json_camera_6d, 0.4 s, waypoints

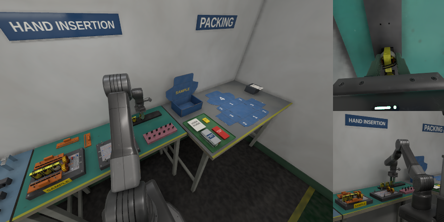R -210 46 1003, 0 79 62, 52 53 -67, 32. Base. Camera 701, 0 -78 -62
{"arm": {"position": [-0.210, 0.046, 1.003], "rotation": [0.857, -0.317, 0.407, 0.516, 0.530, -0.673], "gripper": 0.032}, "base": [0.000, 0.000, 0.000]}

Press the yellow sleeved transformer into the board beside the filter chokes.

{"arm": {"position": [-0.212, 0.018, 0.972], "rotation": [0.857, -0.317, 0.407, 0.516, 0.531, -0.672], "gripper": 0.000}, "base": [0.000, 0.000, 0.000]}
